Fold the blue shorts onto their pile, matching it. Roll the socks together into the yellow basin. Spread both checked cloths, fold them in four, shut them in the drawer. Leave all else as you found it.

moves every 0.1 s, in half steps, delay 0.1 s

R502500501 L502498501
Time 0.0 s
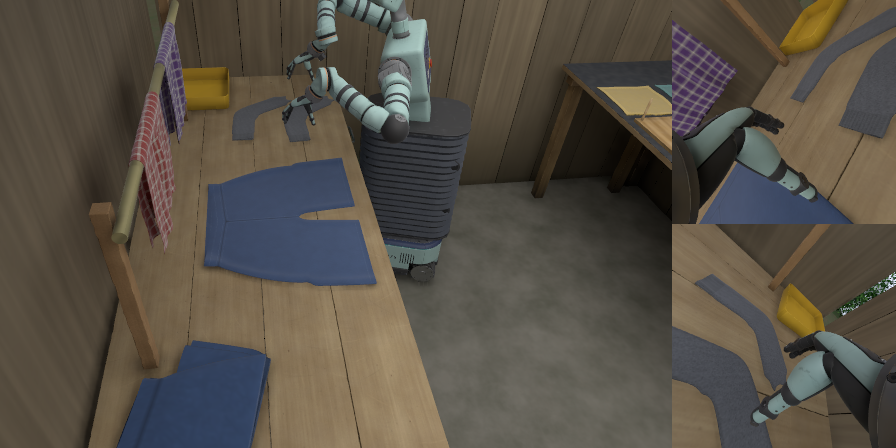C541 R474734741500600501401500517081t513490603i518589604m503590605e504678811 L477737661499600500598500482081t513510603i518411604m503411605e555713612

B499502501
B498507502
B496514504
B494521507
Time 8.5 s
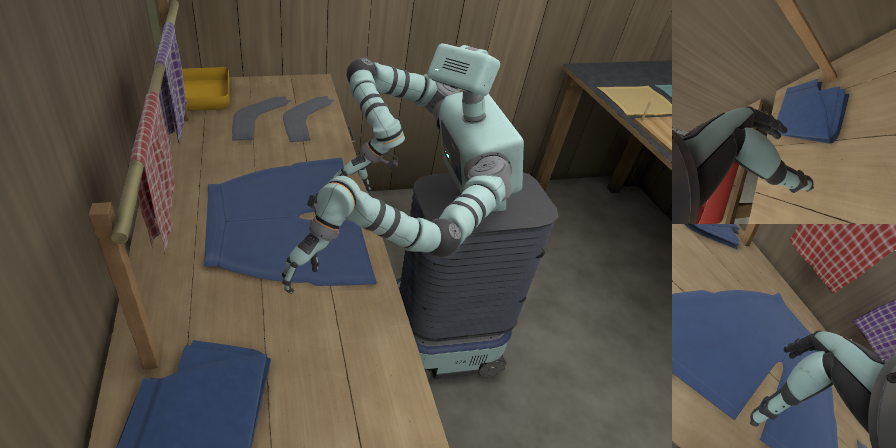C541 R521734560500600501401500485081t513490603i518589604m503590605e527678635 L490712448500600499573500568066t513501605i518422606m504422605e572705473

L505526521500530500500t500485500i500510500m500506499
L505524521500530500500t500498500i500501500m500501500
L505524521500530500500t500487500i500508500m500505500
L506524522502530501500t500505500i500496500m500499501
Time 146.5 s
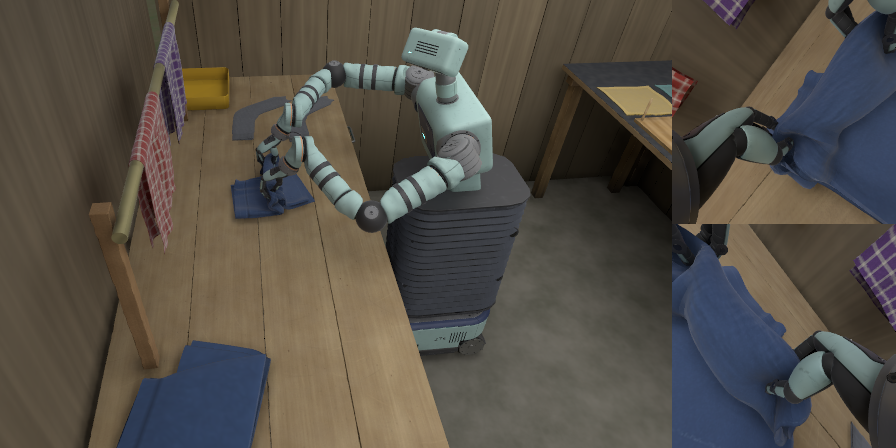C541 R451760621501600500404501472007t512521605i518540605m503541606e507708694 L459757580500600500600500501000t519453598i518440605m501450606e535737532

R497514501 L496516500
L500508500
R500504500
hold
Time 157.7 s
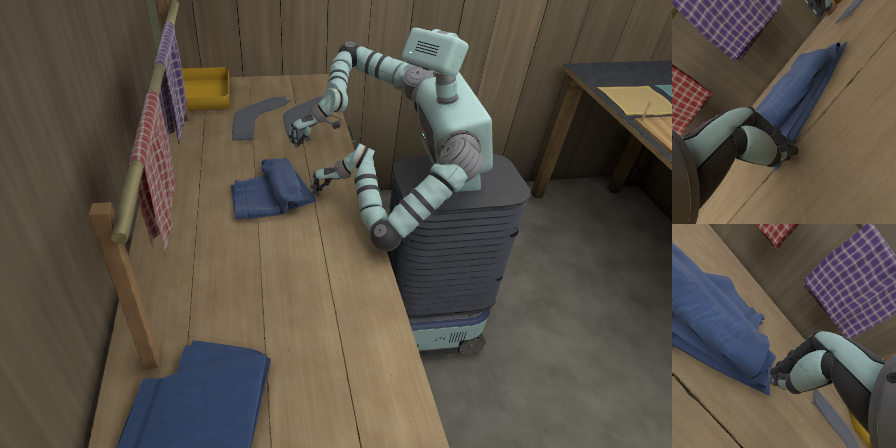C541 R475750643475597493407474472000t512533604i518540605m503541605e522702726 L496768602474596500596526501000t511460602i518464603m504461605e547755533

Rt501503498 L528500499t502495499i499501500m500501499
L523500499
L520502502t502496499i499500500m500500499
L501500498500500500500t502498499i501500500m500500499
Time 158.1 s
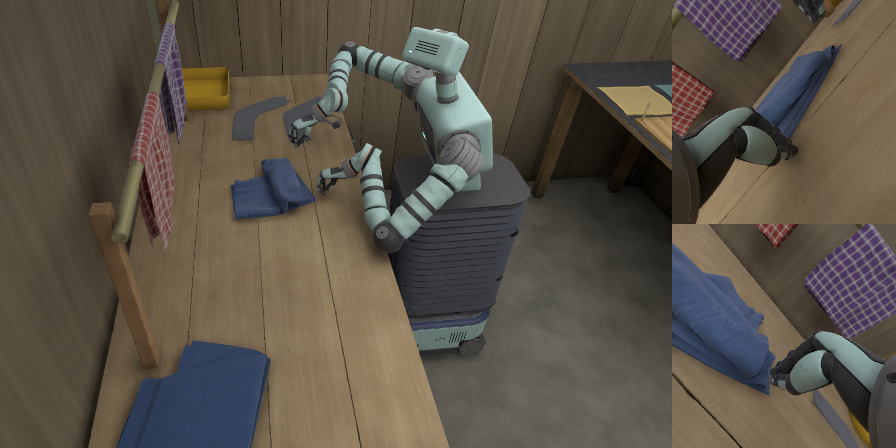C541 R475750644475597493407474473000t512533604i518540605m503540605e522702726 L501768602473596500596527501000t510461603i517462604m503459605e549757533

Lt502498498
Rt500504499 L501498498500500500500t501501499i501499500m500501500
R502496496 Lt500503500i501498501m500500501
Lt500501500m499500500
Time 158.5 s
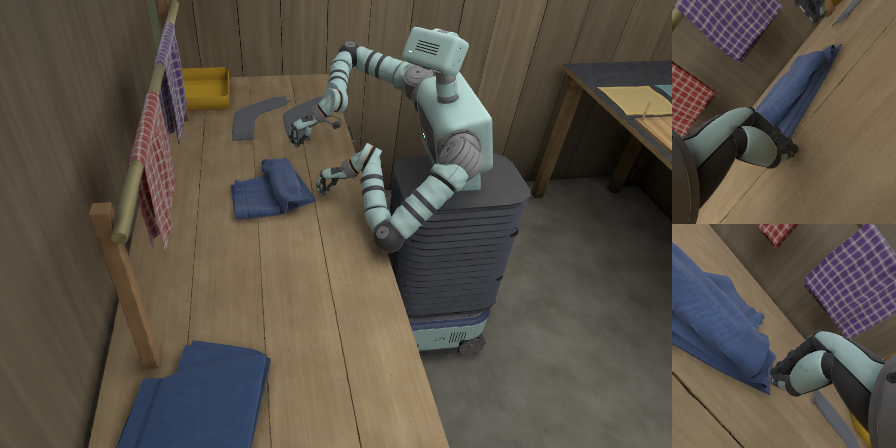C541 R475750643475597493407474472000t512533604i518540605m503540605e522702726 L500767602473596499596527501000t510462602i518462604m503458606e549757533

L501500498500500500500t500501500
Li501498501e494490494
Le489482491
Le487478491
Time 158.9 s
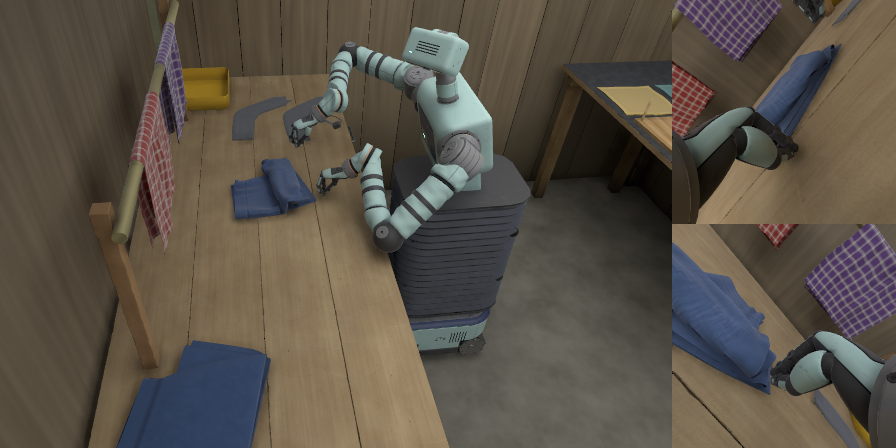C541 R475750643475597493407474472000t512533604i518540605m503540605e522702726 L500768602473596499596527501000t510462602i519460605m502458605e548755532

hold
hold
hold
hold
hold
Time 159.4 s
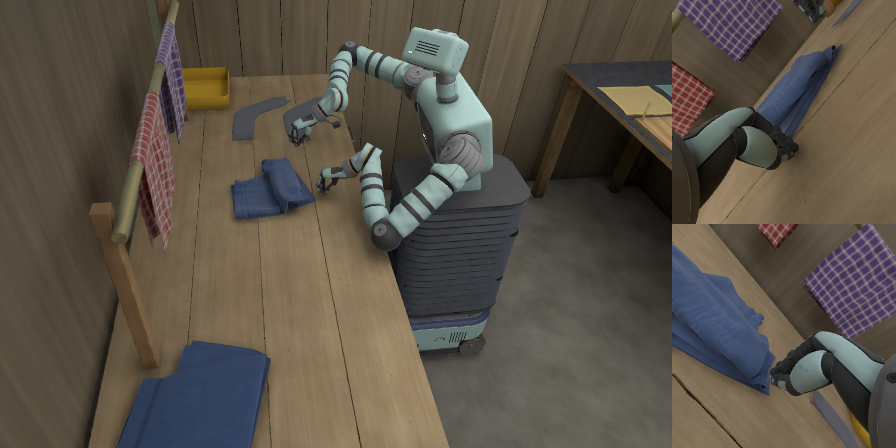C541 R475749643475597493407474472000t512533604i518540605m503540605e522702726 L500767602473596499596527501000t510462602i520460605m502458605e547754531

L502498501e483472489
Le460432478
Le450406475
Le452398483
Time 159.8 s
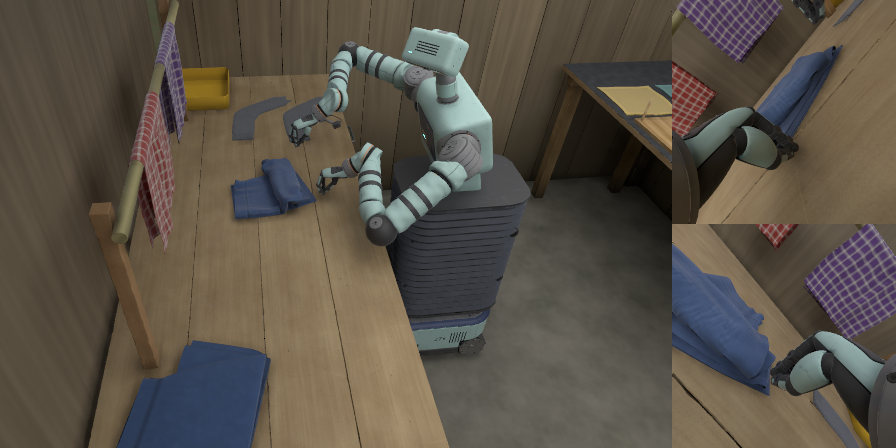C541 R475749643475597493407474472000t512533604i518540605m503540605e522702726 L500767602473596499596527501000t510462602i520460605m502458605e540742528

Le455394494
Le460394503
L502498501500500500500e465396513
Le470396522
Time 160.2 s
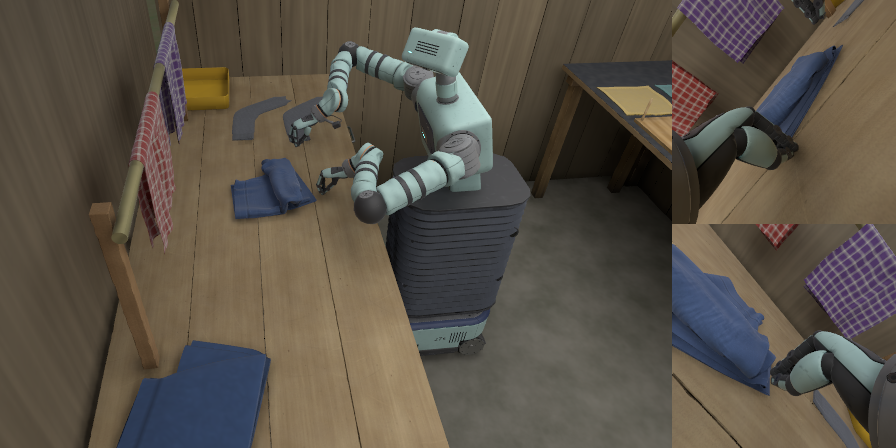C541 R475749643475597493407474472000t512533604i518540605m503540605e522702726 L500767602472596499596528501000t510462602i520460605m502458605e531719529

Le476400528
L501498498e487438520
Le496476507
hold
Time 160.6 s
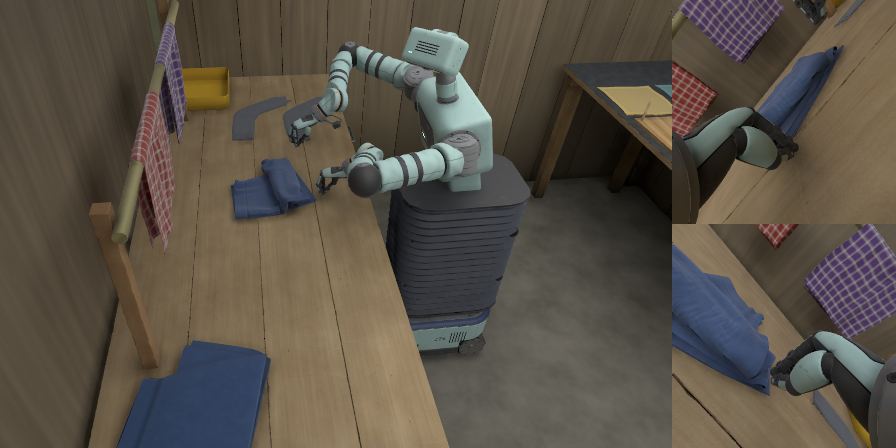C541 R475750643475597493407474472000t512533604i518540605m503540605e521702726 L500767602473596499596527501000t510462602i520460605m502458605e528705532

hold
hold
R504508497 L499496502501500498500
R503518495499500502500 L495490502
R503526490 L489484499500500496500
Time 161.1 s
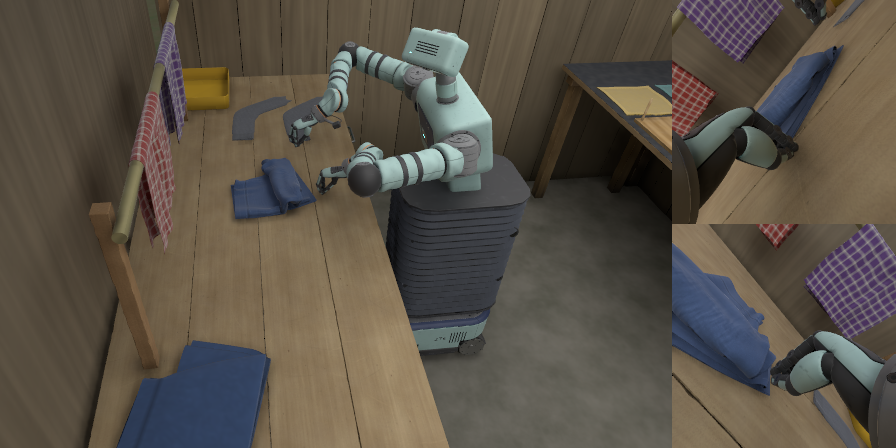C541 R475751643475597493407474472000t512533604i518540605m503540605e521703726 L500767602474597500597526501000t510462602i520460605m502458605e528704532

R504532489498500504500 L487482499499500493500
R502532488500500504500 L482484499499500493500
R502530488500500504500 L481488501501500494500
R502526488 L481492501501500494500
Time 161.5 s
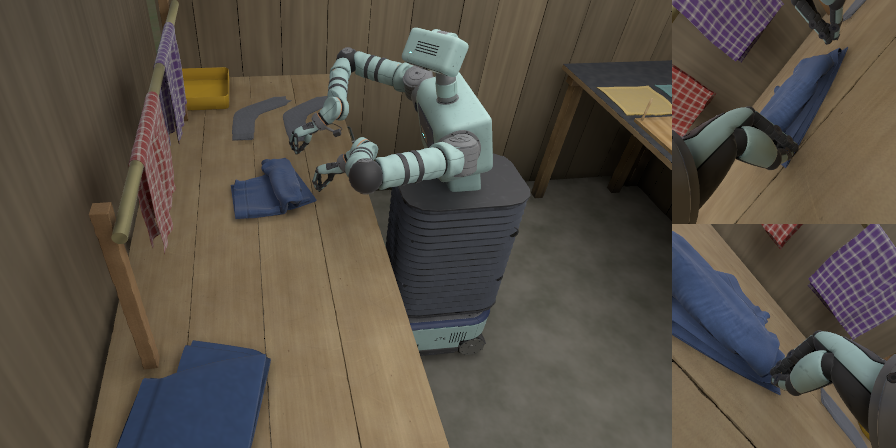C541 R475757640473596492408472473000t512533604i518541605m503540605e519709723 L496763602478598499598522501000t510462602i520460605m502458605e528701531

R503524490498500504500 L479494500501500494500
R500520491 L477496501500500496500
R494520490 L477500501
R485518490i500499500 L475506500
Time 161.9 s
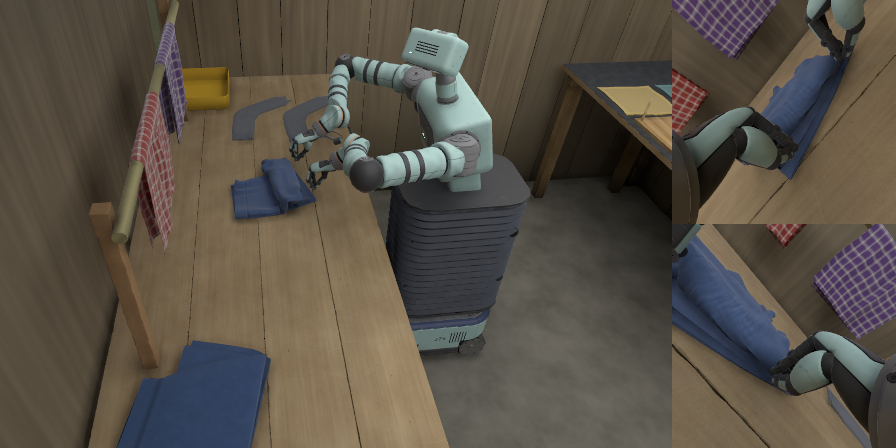C541 R475762638471595491409470473000t512533604i518541605m503540605e518713721 L491762602482598499598518501000t510462602i520460605m502458605e528700531

R479514488 L473510499e497504505
R478510490 L478510502m501500500
R483506493t502510497i499493497m500496499 L486508501
R490504497t503523490i497484492m501491496e497498494 L491506500
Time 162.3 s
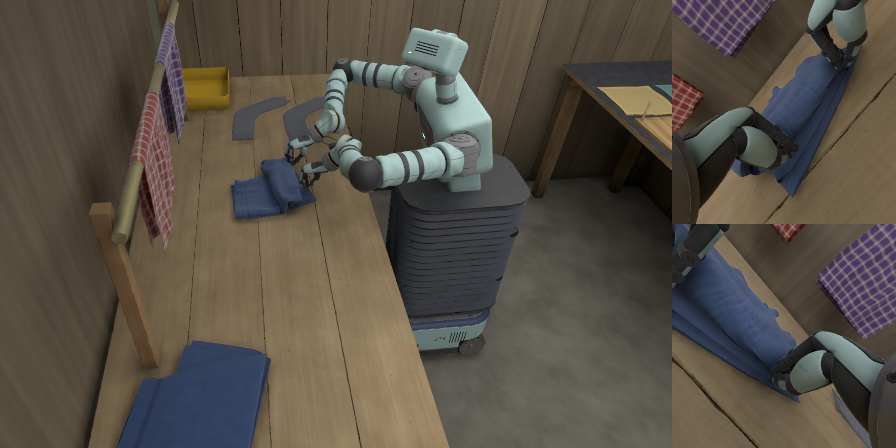C541 R470765636471595492409470473000t512534603i518541605m503540605e517715718 L486764602483598499598517501000t511462602i520460605m502458605e528701532

R496502500t506534480i496477486m502487493e497496496 L498504499t500501500i500503499m500504500
R498504499t506533480i496477486m502488493e499500497 L500506500t502488495i498512495m501508498
R496506498 L498508499501500498500t504476487i496519490m501512494
R496506498 L498508499t507469480i498522485m502514491
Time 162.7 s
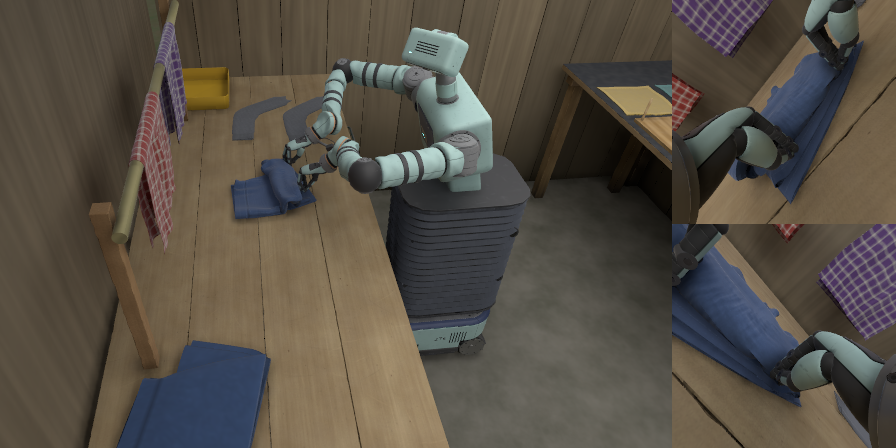C541 R469766636471595491409469473000t511541602i518537604m503539605e517715718 L485766602482598500598518501000t509462602i515463603m502459606e528702533

R496508498i496478486 L500510500
R496506500m502487492 L498508499i498519487
R496506500 L498508499t508470481i498515490
R496506498 L498508499m501517490
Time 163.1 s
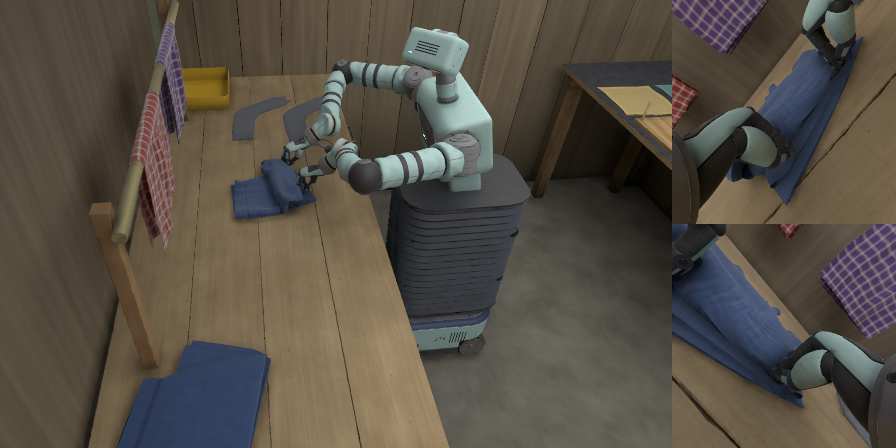C541 R468768636471595492409469473000t511541602i518537604m503539605e516716717 L484768602483599500599517501000t509460602i516470600m504457607e528704533

R498508499 L500508500
R498506499 L500508500
R498506499 L498508499
hold
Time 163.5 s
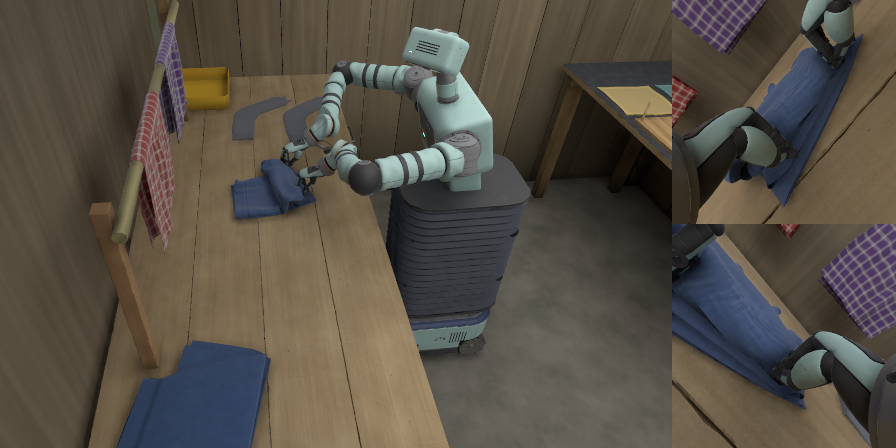C541 R467768635470595491409469473000t511541602i518537604m503538605e516716717 L484769602483598500598517501000t509459602i516470600m503458606e528704533

Lm502516491
hold
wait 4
R504506500 L504506497
R511504501 L506506497
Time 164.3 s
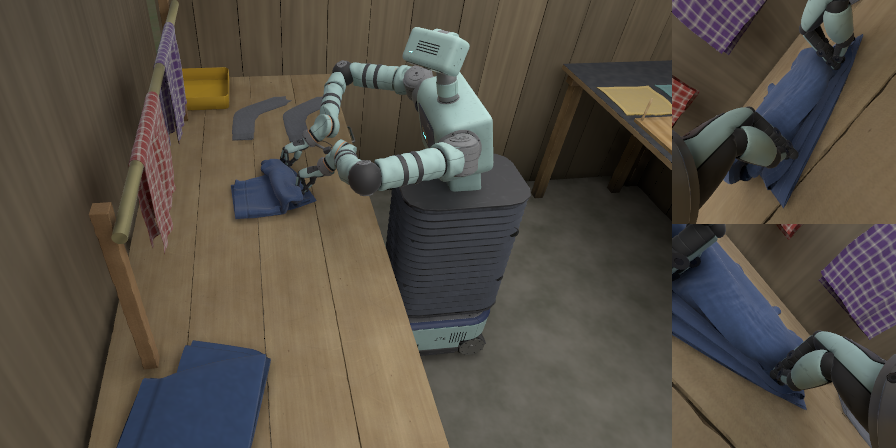C541 R467769635470595492409469473000t511541602i518536603m503538604e516717717 L484769602483598500598517501000t509459602i516470600m503458606e528704533

R517504502 L509506496
R523504504 L511506497
R528502504 L514506496
R526502503 L514506496
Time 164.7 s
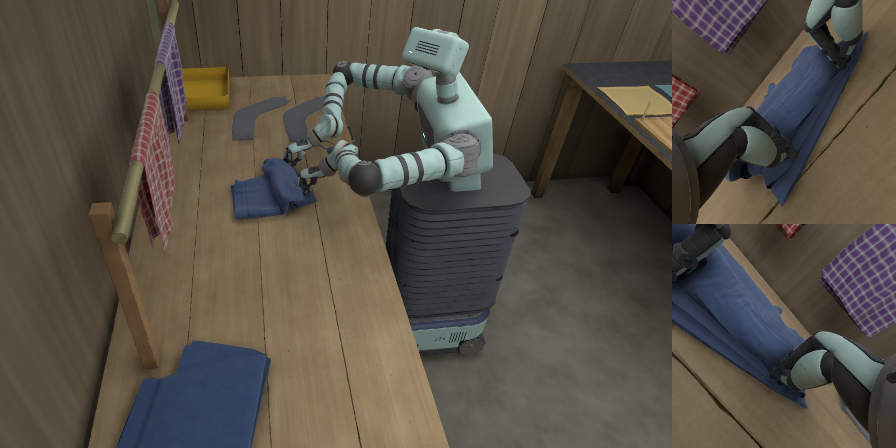C541 R471769636470595491409469473000t511541602i518536603m503538605e517717718 L485769601483598500598517501000t510459602i516470600m503458606e528704532

R525504505 L514506496
R525504505 L514506496
R528502504 L514508496
R528502504e503498504 L514508496
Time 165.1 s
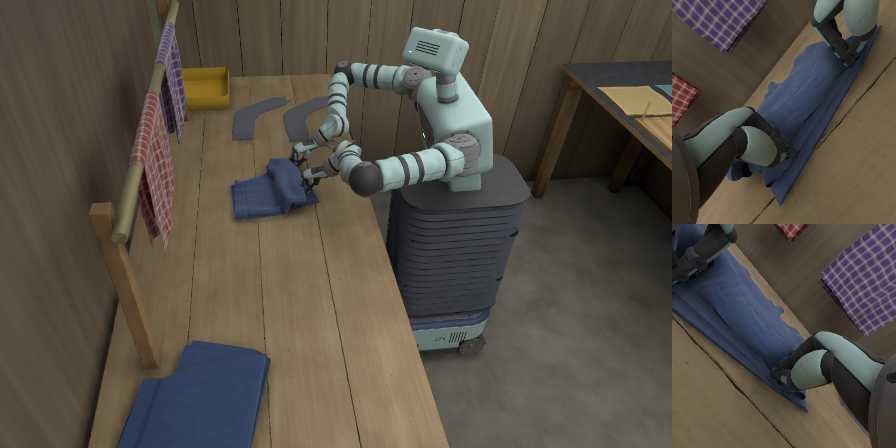C541 R477769637470595491409469473000t511541602i518536603m503538605e518718720 L487769601482598500598518501000t510459602i516470600m503458606e528704531

R525504505e503498504 L514506496
R525502505e503502504 L514506496
R527502506e504504505 L514508496
R525504505e504506505 L514506496
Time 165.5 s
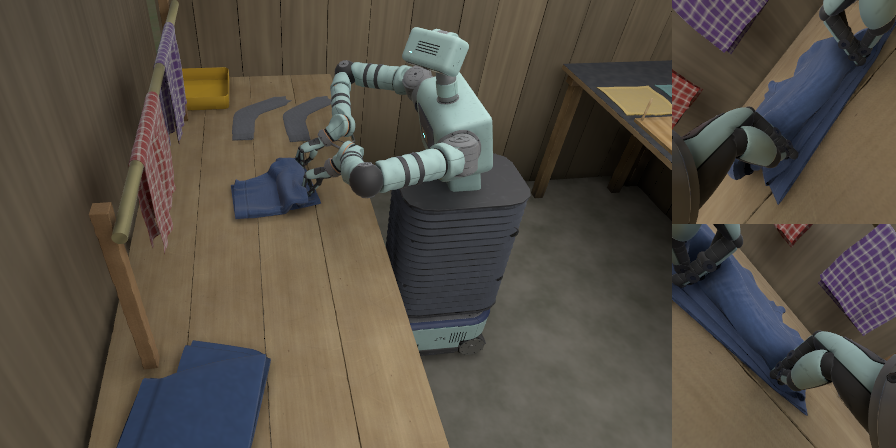C541 R482769637470595491409469473000t511541602i518536603m503538605e519718721 L490769601482598500598518501000t510459601i516470600m503458606e529704531

R521504503e503504504 L512506495
R517504502 L509508496
hold
hold
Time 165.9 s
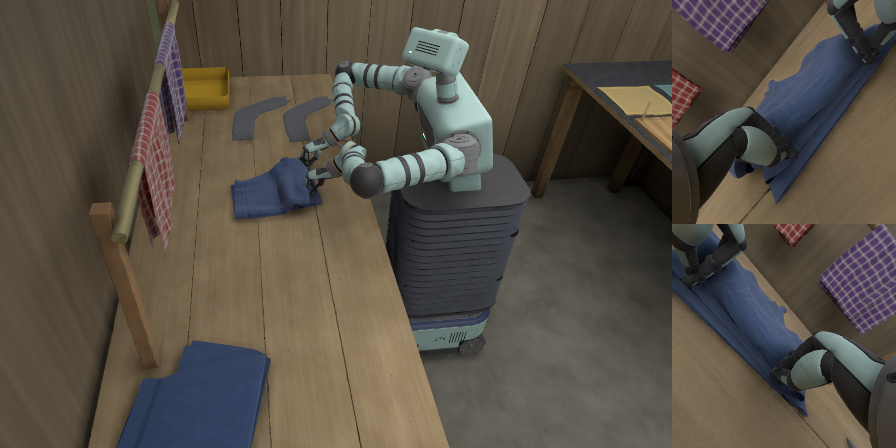C541 R485769638470595491409469473000t511541602i518536603m503538605e519719721 L491769600483598500598517501000t511458601i516469600m503458606e529704530

Lt507473482
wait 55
B497500500
B486501500
B471502500
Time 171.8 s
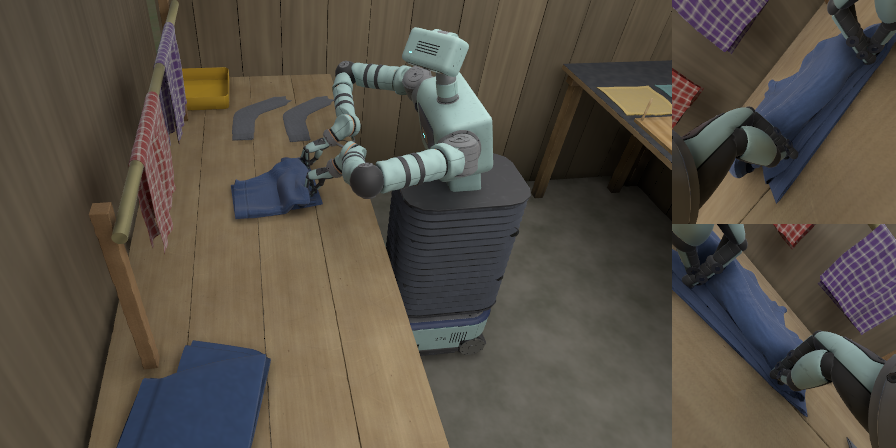C541 R486769638471595491409469473000t511541602i518536603m503539605e522718722 L492769600483598500598517501000t511458601i516470600m503458606e531704530

B458502500
B449502500
B445503500
B447503500
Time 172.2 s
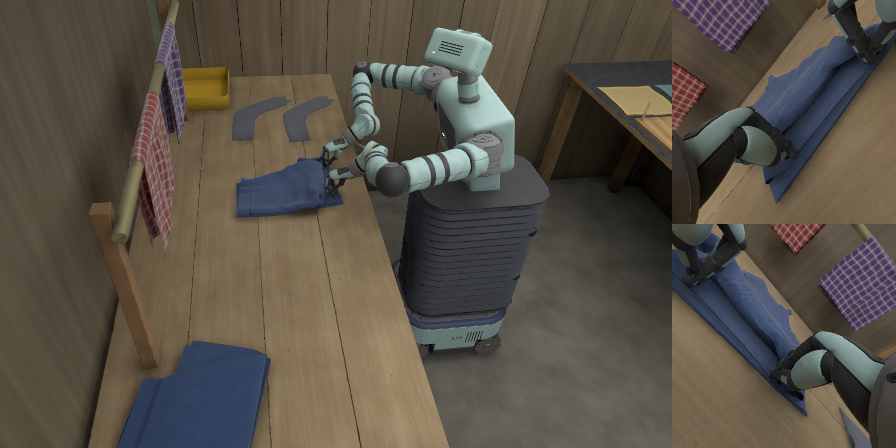C541 R508769640470595491409469473000t511541602i518536603m503539605e543719723 L514769602482598500598518501000t511457601i516469600m503458606e552704532

B453503500
R499504502 B465502500
B480501500
R496506500500500500500
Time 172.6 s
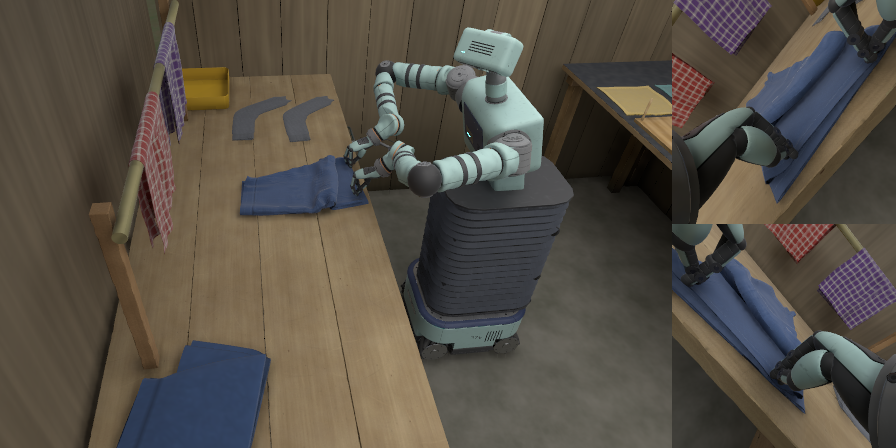C541 R525769641470595491409469473000t511541602i518536603m503538605e559719725 L531768603482598500598518501000t511457601i516469600m502458606e568705533

hold
hold
Rt506529481 Lm502514492
R502502501
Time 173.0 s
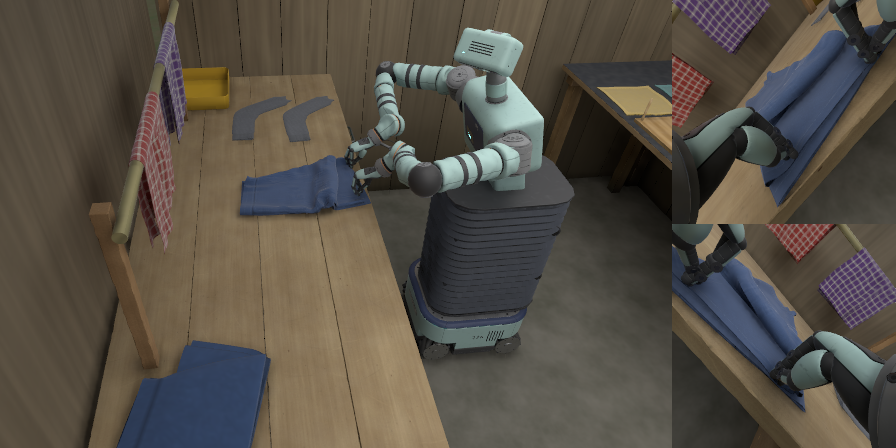C541 R524769641470595491409469473000t511541602i518536603m503538605e558719725 L530769603483599500599517501000t511457601i516469601m503460606e568704533

Lm502514491
hold
hold
R500500500i496479486 L500500500
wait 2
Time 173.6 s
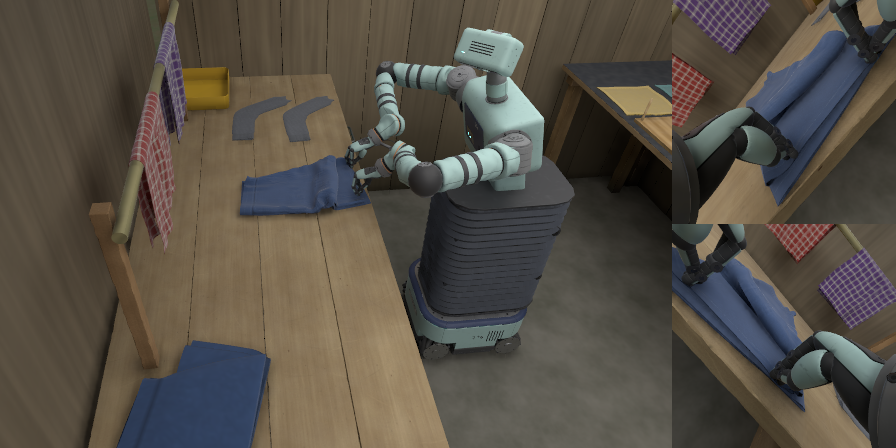C541 R524769641470595491409469473000t511541602i518536603m503538605e558719725 L530768603483599500599517501000t511456601i517469601m503460606e568704533

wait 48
Ri496479486
hold
hold
hold
hold
hold
hold
hold
hold
hold
hold
hold
hold
hold
hold
hold
hold
hold
R502496501 L500490496500504500500
R500492500 L499476493500508500500
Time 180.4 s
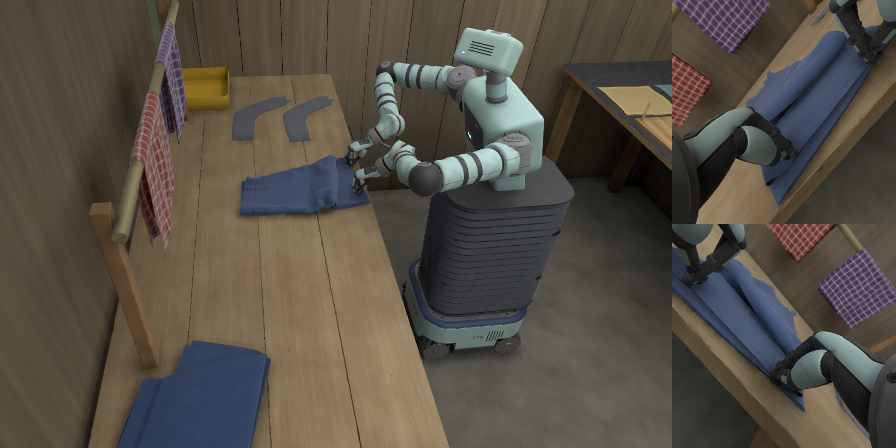C541 R524769641470595491409469473000t511541602i518537603m503538605e559718725 L530768603483599500599517500000t511456601i517469601m503460606e568704532

R501486498500498500500 L494460490499510502500
R501484498 L487452491501514503500
R498488499500498500500 L482458495502516501500
R496494498500496500500 L477470496500516500500
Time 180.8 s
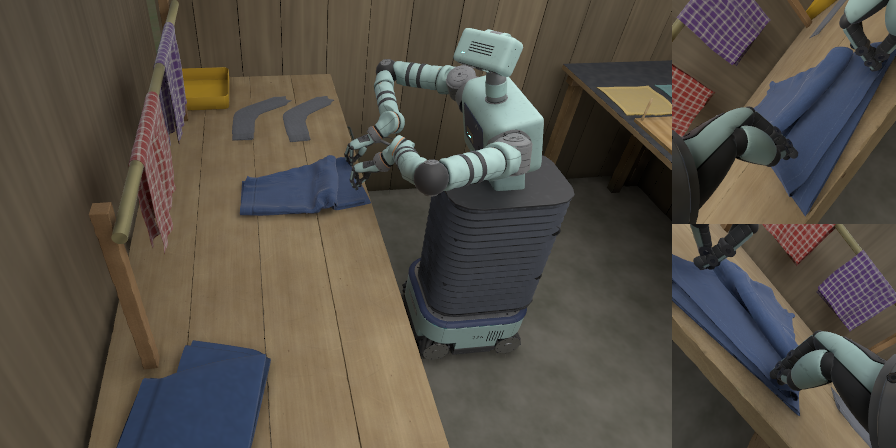C541 R523766641471595491409469472000t511541602i518537603m503538605e558716725 L527759601482598502598518490000t511456601i517469601m503459606e572698527

R495498497 L468474500501516503500t505479487i499510493m501510492
R495498497500498500500 L460476503501516503500t504485493i500505496m501508495e505486496
R493498496500498500500t501498501i500503501m500502500 L454478504502516501500t502491497i500502497m500506496e501488503
R491498495500498500500t501497501i501503501m500503500 L448480508502516501500t501498501i502498500m500504498e496494507
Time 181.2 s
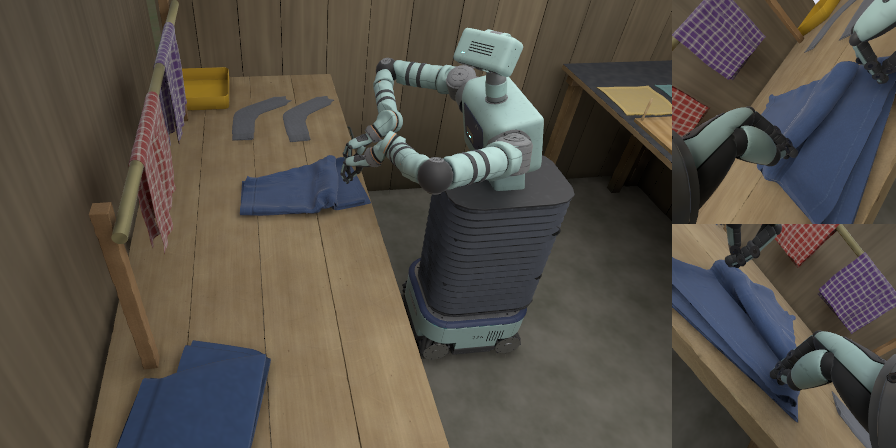C541 R522765640471595490410469470000t511540602i518538604m503539605e558716725 L518754601482598504596518478000t510456601i516467601m501458606e573695526

R491500495500496500500t500497500i501503501 L444484510501516503500t501506504i503493503m502501499e491500511
R491500495t501506497i500494498m500498499 L444486510501516503500t500506503i503494503e490504515
R489498496499498502500t500499500i500498500m499500500 L448488512503516504500t499507502i502495502m501502499e490502518
R489498494499498502500m500501500 L449492513503516504500t498508502i502495502m500501499
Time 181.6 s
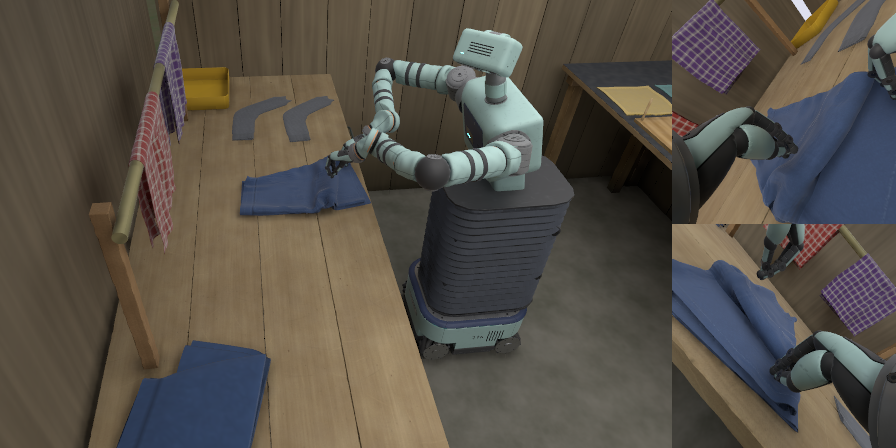C541 R519765639471595490410469468000t512540602i520540605m503541605e558715725 L506751604482598507592520467000t511456603i519463602m503456607e571695530

R491500495500496500500t499498500i499500500m500501500 L452498512501516503500t498506502i502497502m500502499
R490500497 L453504511501514503500t498505502
R489500496500498500500 L457508513501514503500t498506502
R489500494500496500500 L459514512500514500500t497508502i502496501m501501499
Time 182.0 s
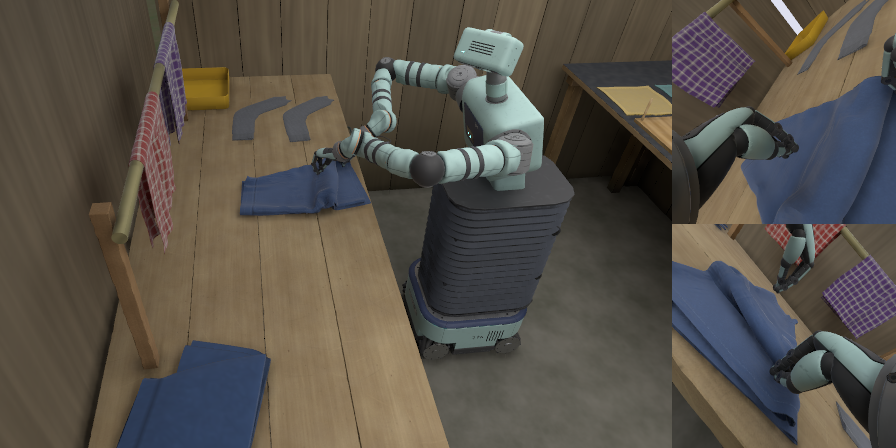C541 R517765638471595489411469466000t511539602i519541605m503541605e558715724 L495751607481598509588521456000t511457603i520462604m502457607e568697535

R489500496500496500500i501500500 L461522513500514500500
R489500496499496502500 L462528515501514503500
R487500495 L461534517501514503500t498506501m500501500
R487500495500498500500 L462536515500514500500i500499501
